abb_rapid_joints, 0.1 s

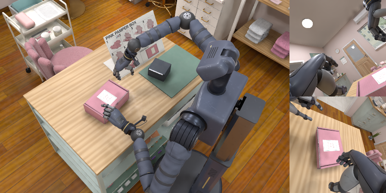R joints 104 27 -112 90 97 -52 14, 566 -60 1027, -16 -18 -97, 66 71 -24, 63, tips 15 8 124, 21 86 125, 4 86 126, -12 85 122, -27 88 109. L joints -3 40 -33 123 110 41 -85, 522 191 1008, 89 -5 -44, -44 2 -90, 42, tips 15 -8 124, 15 -86 125, 6 -44 74, -10 -40 66, -22 -40 59. Torso joints 753. Base. Camera -40 767 2233, 29 -51 -81, -85 -53 3
T_ROB_R: MoveAbsJ [104.1,26.6,-112.3,89.5,97.3,-52.0,14.3], vmax, fine, tool0;
T_ROB_R: g_MoveTo 63.1;
T_ROB_R: Set_thumb [14.7,7.9,124.4];
T_ROB_R: Set_index [20.8,86.0,125.2];
T_ROB_R: Set_middle [3.6,86.0,125.6];
T_ROB_R: Set_ring [-12.5,85.5,122.0];
T_ROB_R: Set_little [-27.4,88.0,109.3];
T_ROB_L: MoveAbsJ [-3.1,40.0,-32.9,122.8,110.0,41.1,-85.0], vmax, fine, tool0;
T_ROB_L: g_MoveTo 41.8;
T_ROB_L: Set_thumb [14.9,-8.1,124.4];
T_ROB_L: Set_index [15.0,-85.9,125.4];
T_ROB_L: Set_middle [6.2,-43.9,74.1];
T_ROB_L: Set_ring [-10.1,-40.3,65.8];
T_ROB_L: Set_little [-21.5,-39.5,59.2];
Set_torso [752.9];
Set_base [0.0,0.0,0.0];

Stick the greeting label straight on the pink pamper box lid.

T_ROB_R: MoveAbsJ [106.4,33.0,-112.5,91.2,100.5,-54.0,8.3], vmax, fine, tool0;
T_ROB_R: g_MoveTo 62.9;
T_ROB_R: Set_index [20.8,86.4,125.3];
T_ROB_R: Set_middle [3.5,86.1,125.8];
T_ROB_R: Set_ring [-12.4,85.7,122.0];
T_ROB_R: Set_little [-27.2,87.7,109.0];
T_ROB_L: MoveAbsJ [-3.0,45.1,-29.5,125.2,115.3,41.0,-84.9], vmax, fine, tool0;
T_ROB_L: g_MoveTo 41.7;
T_ROB_L: Set_thumb [15.1,-8.5,124.3];
T_ROB_L: Set_index [15.1,-85.9,125.4];
T_ROB_L: Set_middle [6.1,-43.4,73.7];
T_ROB_L: Set_ring [-10.2,-40.2,65.4];
T_ROB_L: Set_little [-20.7,-39.6,58.8];
